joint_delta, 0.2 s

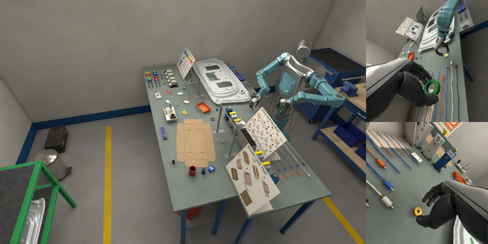R joints 55 8 -77 87 17 -79 68, 483 37 46, -1 0 -100, 99 13 -1, 35, tips 15 22 124, 24 72 125, 6 72 125. L joints 92 86 -86 115 106 -57 -27, 409 335 244, 1 -1 -100, -62 78 -1, 37, tips 14 -19 124, 24 -71 125, 6 -71 125. Torso joints 382. Base. Camera 1672 1532 1466, -18 -70 -69, -97 25 0

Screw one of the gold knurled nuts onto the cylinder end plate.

R482495492467481534503494t500504500i500495500m501496500 L500500500500500500500485t501495499i500502500m500502499 B500500500
